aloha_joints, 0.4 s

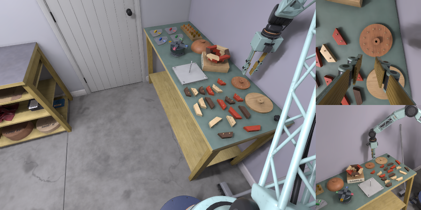R joints 20 52 77 0 52 -20, 898 -312 156, -3 1 -100, 0 -100 -1, 36. Torso joints 222. Base. Camera 55 217 795, 62 6 -78, 9 -100 0
[0.346, 0.915, 1.351, 0.001, 0.905, -0.348, 0.20, 0.222, 0.000, 0.000, 0.000]

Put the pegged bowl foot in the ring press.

[0.349, 1.010, 1.268, -0.001, 0.864, -0.350, 0.20, 0.223, 0.000, 0.000, 0.000]
